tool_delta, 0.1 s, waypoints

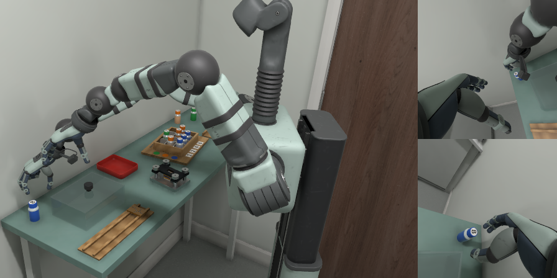R -461 722 1030, -2 100 -1, -89 -2 -45, 48, tips 13 9 104, 20 69 105, 5 70 105, -8 34 55. L -330 554 932, 0 100 0, 100 0 2, 81, tips 13 10 103, 18 -89 104, 3 -89 105, -11 -90 102. Base. Camera 825, 3 45 89, 100 -8 0

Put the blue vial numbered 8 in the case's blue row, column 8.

R512518507499499501501t500500500i500500500m500500500r500500500 L501500500500500500500 B500500500
